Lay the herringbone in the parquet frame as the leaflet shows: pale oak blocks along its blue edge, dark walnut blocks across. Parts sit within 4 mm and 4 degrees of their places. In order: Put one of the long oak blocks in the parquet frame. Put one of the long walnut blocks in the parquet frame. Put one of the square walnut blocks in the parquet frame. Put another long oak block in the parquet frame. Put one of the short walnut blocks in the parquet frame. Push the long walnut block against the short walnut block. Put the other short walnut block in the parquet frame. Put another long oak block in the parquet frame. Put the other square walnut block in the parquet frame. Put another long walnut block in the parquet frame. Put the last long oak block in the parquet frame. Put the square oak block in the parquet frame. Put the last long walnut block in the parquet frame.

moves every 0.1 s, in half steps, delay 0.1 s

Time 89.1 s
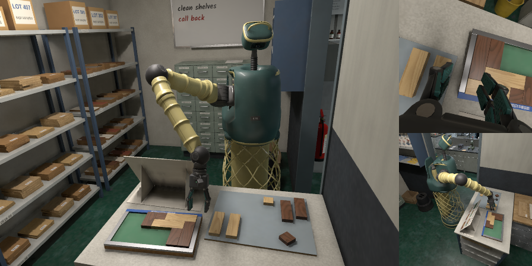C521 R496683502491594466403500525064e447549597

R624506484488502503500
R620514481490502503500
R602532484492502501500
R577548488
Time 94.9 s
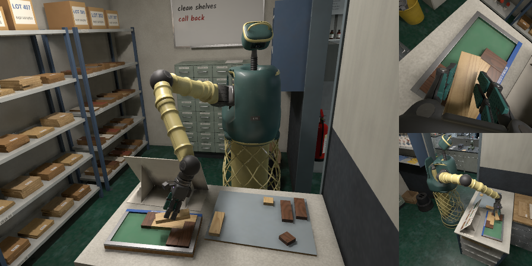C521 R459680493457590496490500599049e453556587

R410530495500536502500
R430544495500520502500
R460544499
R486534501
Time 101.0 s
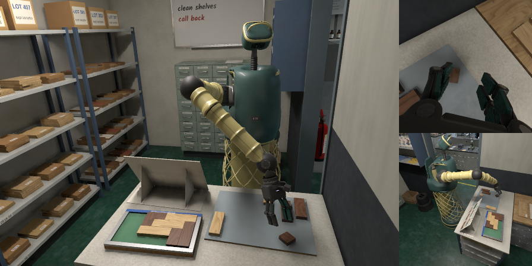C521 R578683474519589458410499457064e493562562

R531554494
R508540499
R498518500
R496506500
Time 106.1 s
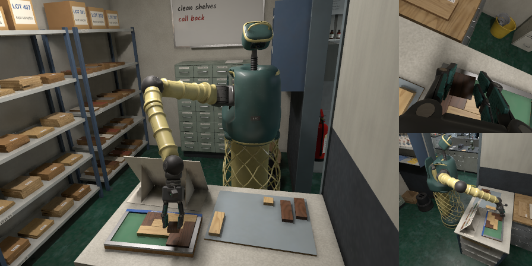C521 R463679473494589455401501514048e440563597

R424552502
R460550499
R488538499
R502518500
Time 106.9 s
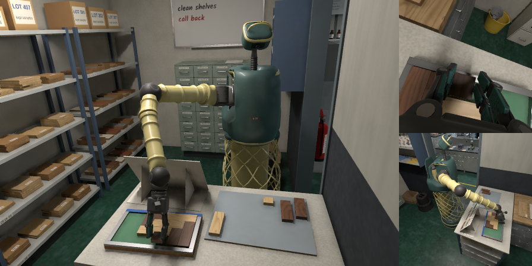C521 R448691474491589455402500519048e436572598

hold
hold
R504498500
R506498500
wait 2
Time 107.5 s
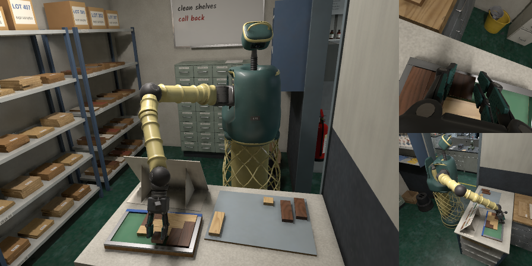C521 R449691474491589455402500519048e437572597

hold
R504506506
R507514511498498500500
R506516506
R502514502500500500500
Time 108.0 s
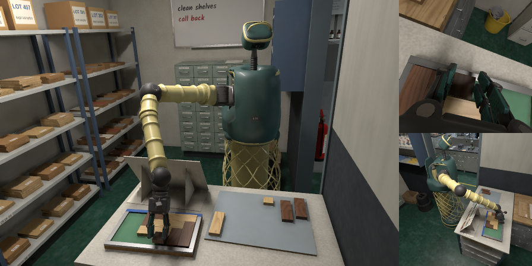C521 R450693475491589455402500519048e436572597

R502510502
R504504506
R503500510
R503498512
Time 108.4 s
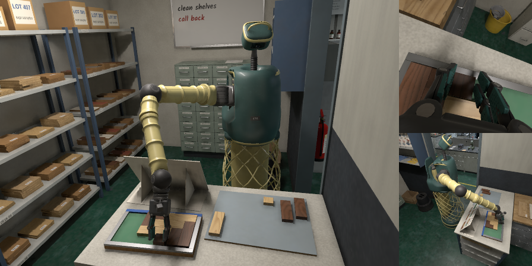C521 R450696475492589455402500519048e437573597

R501502508
R504508504
R506508504
R508506503
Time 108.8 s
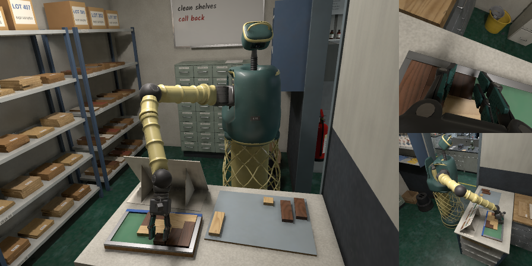C521 R450696476491588454402500519048e436573597

R510504503
R514502503
R512500503
hold
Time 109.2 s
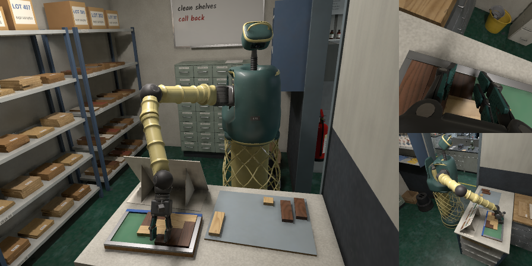C521 R451697476491588454402500519048e437573596

hold
R502498500500500500500
hold
hold
hold
R502498500
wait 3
R502498500500500500516
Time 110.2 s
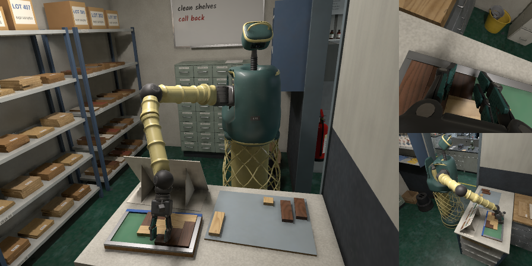C521 R451697476491588454402500519048e437573596

hold
hold
hold
hold
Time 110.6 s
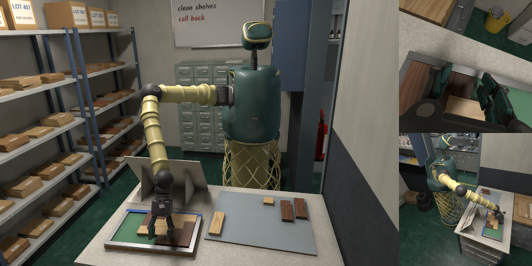C521 R451697476491588454402500519064e437573596

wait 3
R506486502
R512468505502498500500
R523444508
R539432511500500500493
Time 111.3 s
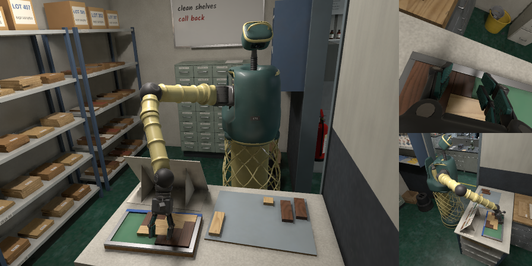C521 R452694477491589455402499519065e437571597

R569436519
R596450526502502498500
R614472529
R620490529504502500500
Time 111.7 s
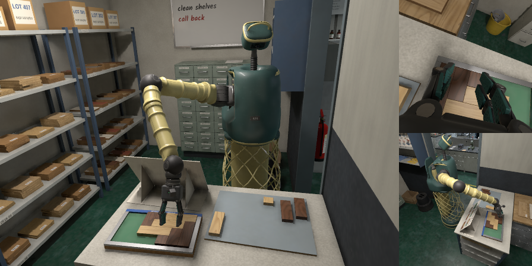C521 R466681481491589455402500519057e439560600

R620500531
R620500531502502498500
R620498531502502498500
R620498531
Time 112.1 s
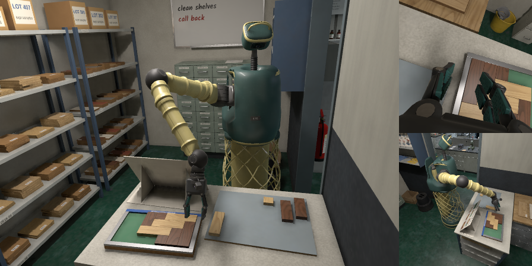C521 R492680488490589456402500521057e448554593

R618500531504502500500
R618502531504502498500
R618502533
R618500533502500498500
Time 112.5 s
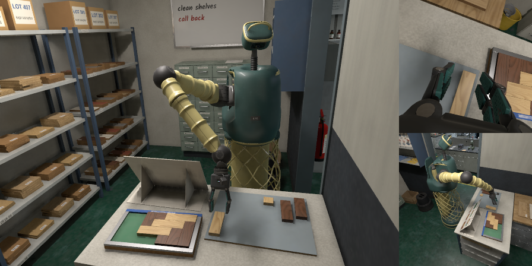C521 R518680495490590458403500522057e460550585

R618500531502502500500
R620500531502502500500
R620500531502502498500
R618500533504502498500
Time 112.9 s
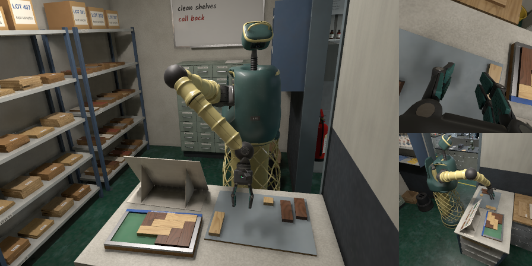C521 R544680502490591459403499524057e475549576

R618500533
R618500533502500498500
R620500533502502498500
R618500531
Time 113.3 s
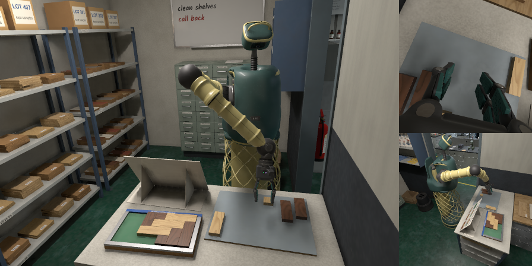C521 R570680509490592461403500525057e492548568

R618500531502502500500
R618502533
R616514531502500498500
R608530531
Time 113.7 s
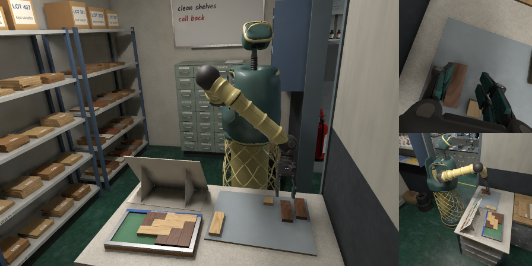C521 R596680516489592463404499527057e513550562

R581550522
R553562516500500498500
R526554506
R508538503
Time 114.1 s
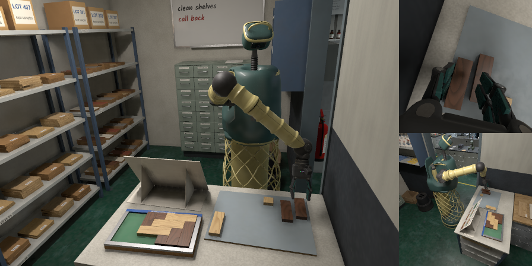C521 R615690521489593464404500527057e530559557

R500518500500500500500
hold
hold
hold
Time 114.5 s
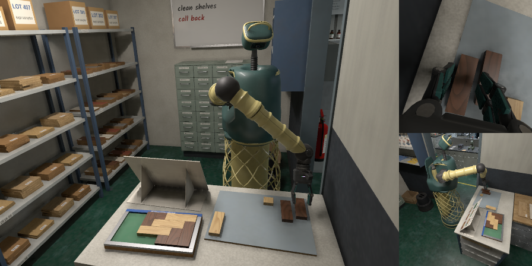C521 R616695522490593464404500527058e532563556

hold
hold
R498502500
hold
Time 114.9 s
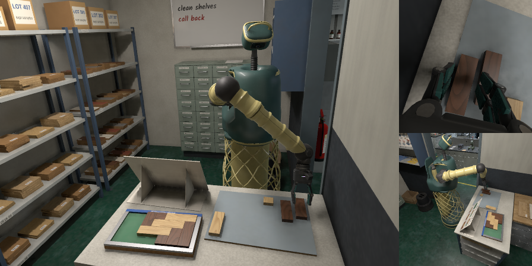C521 R616695522490593464404500527057e532563556

hold
hold
R500506500
R502512500
R502518500
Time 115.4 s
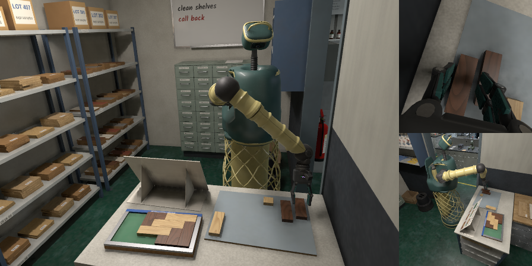C521 R615696522490593464404500527057e532563555

R500522500500502500500
R500520500
R502516500
R502510500
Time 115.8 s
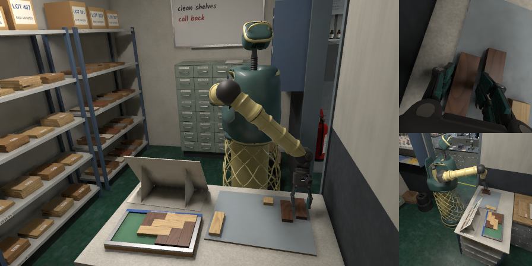C521 R615701521489593464404500528057e533566555

hold
R500500500
R500500500500500500482
hold
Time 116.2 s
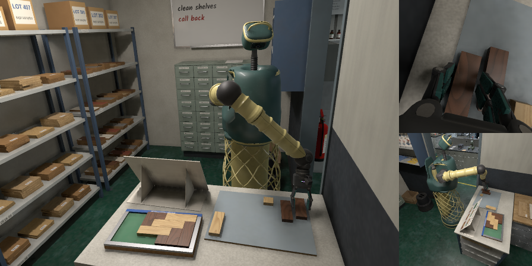C521 R616702521489593464404500528058e534567554

hold
hold
hold
hold
R500484502
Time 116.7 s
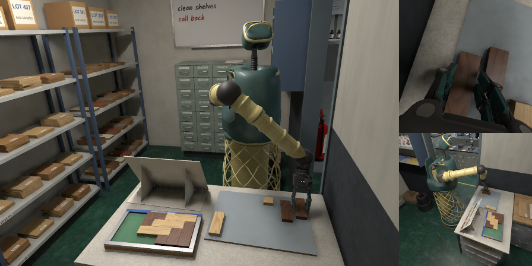C521 R616702521489593464404500528049e534567554

R500464500
R492436497
R480416496
R451410490
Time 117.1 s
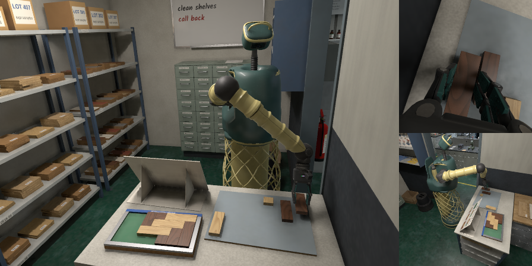C521 R614692521489593464404500528049e531562556

R421418484
R396446476500498500500
R382474473502498500500
R376492470
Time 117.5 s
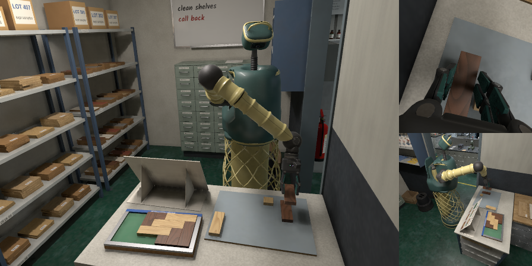C521 R596677517490593464404500527049e514549562

R376498470500500500500
R376500472500498500500
R376500474
R375498476
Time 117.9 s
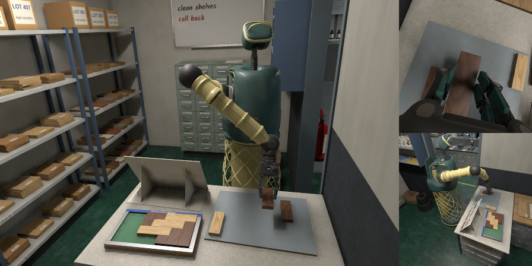C521 R568677511491593464403500525049e491548569

R375498478500498502500
R375498480
R375500480
R375500482
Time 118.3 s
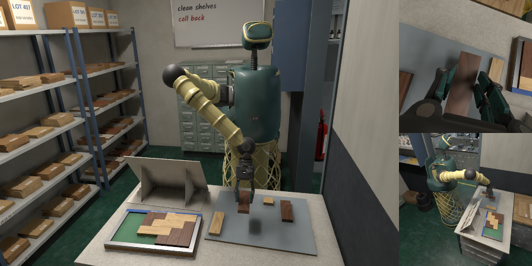C521 R541677506491593464403500524049e471548579

R375500486500498500500
R375498488
R374498490
R374500494
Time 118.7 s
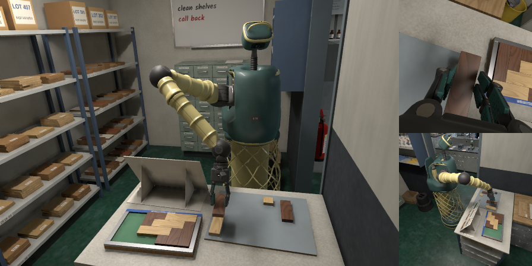C521 R513677502492593464403500523049e453550591

R374500496500498502500
R374498498
R373498502
R375498504500500500500
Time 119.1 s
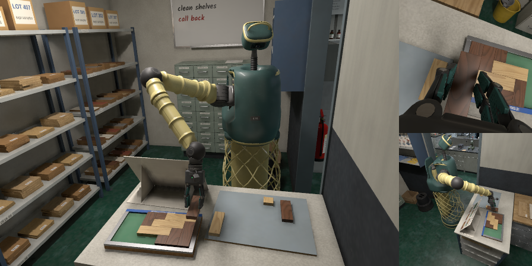C521 R484677502492593464402500522049e438553604

R375498506
R373498508500498502500
R375500510
R375498510
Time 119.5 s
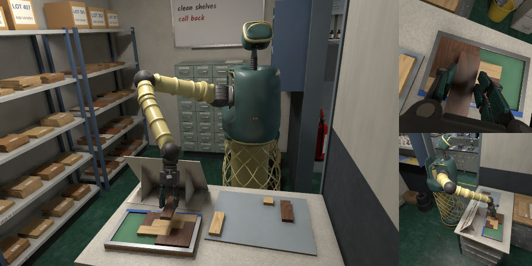C521 R456677503492593464402500521049e427558618

R375500510500500500500
R377510510500498500500
R383522509
R407542507
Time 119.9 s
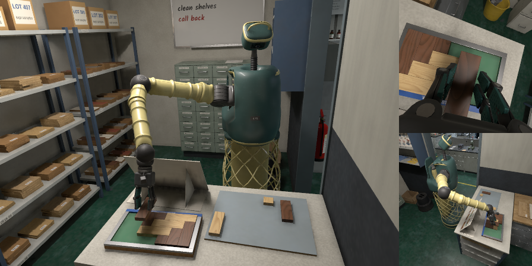C521 R429679505493593464402501520049e418566629

R435558505
R468554503
R494538502
R504516500
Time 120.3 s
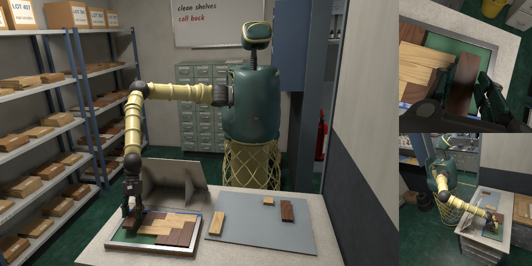C521 R416690506493593464402501520049e416574630

R506504500
hold
hold
hold
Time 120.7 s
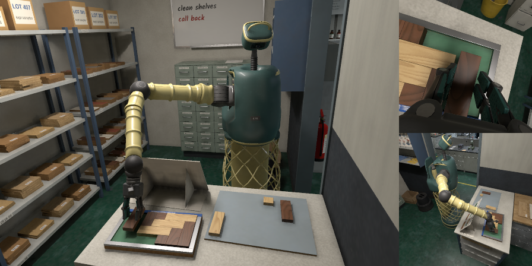C521 R416692506493593464402500520049e416574629

hold
hold
R504496500
hold
